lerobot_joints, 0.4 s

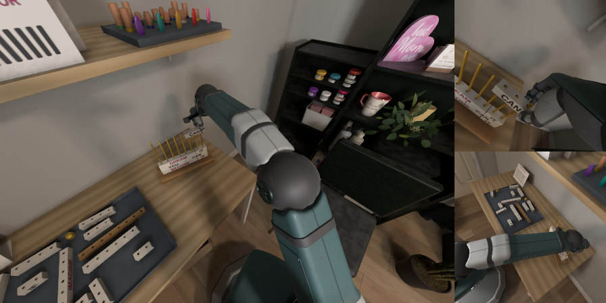R joints -63 39 61 42 -4, 376 640 984, 5 0 -100, 40 91 2, 20, tips 15 28 124, 23 63 125, 6 63 126. Torso joints 487. Base. Head 35 49. Camera 4 219 1437, 54 38 -75, 58 -81 0
{"j1.pos": -62.7, "j2.pos": 38.5, "j3.pos": 61.0, "j4.pos": 42.3, "j5.pos": -4.2, "grip.pos": 21, "thumb_x.pos": 15.0, "thumb_y.pos": 28.4, "thumb_z.pos": 124.0, "index_x.pos": 23.3, "index_y.pos": 63.2, "index_z.pos": 125.4, "middle_x.pos": 6.1, "middle_y.pos": 63.2, "middle_z.pos": 125.5, "t1.pos": 487.4, "forward.pos": 0.0, "left.pos": 0.0, "turn_left.pos": 0.0, "pan.pos": 35.5, "tilt.pos": 48.6}

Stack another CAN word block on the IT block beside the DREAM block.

{"j1.pos": -61.9, "j2.pos": 38.1, "j3.pos": 65.5, "j4.pos": 38.0, "j5.pos": 7.6, "grip.pos": 5, "thumb_x.pos": 15.6, "thumb_y.pos": 36.0, "thumb_z.pos": 122.5, "index_x.pos": 23.1, "index_y.pos": 59.7, "index_z.pos": 124.3, "middle_x.pos": 6.0, "middle_y.pos": 58.9, "middle_z.pos": 124.1, "t1.pos": 487.4, "forward.pos": 0.0, "left.pos": 0.0, "turn_left.pos": 0.0, "pan.pos": 35.5, "tilt.pos": 48.6}
